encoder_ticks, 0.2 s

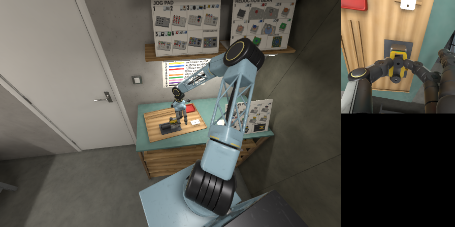R joints 51 57 42 108 -59 41 -148, 654 -216 1042, 0 0 -100, -99 10 0, 20, tips 0 -23 175, 30 97 176, 0 21 177, -30 99 175. Torso joints 767. Camera 11 169 1916, 59 -29 -75, -44 -90 0
2634,2693,2524,3271,1375,2512,369,20,0,-23,175,30,97,176,0,21,177,-30,99,175,767

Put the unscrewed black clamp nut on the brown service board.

2621,2665,2520,3283,1406,2510,452,6,0,-13,172,30,97,176,0,7,172,-30,99,175,767
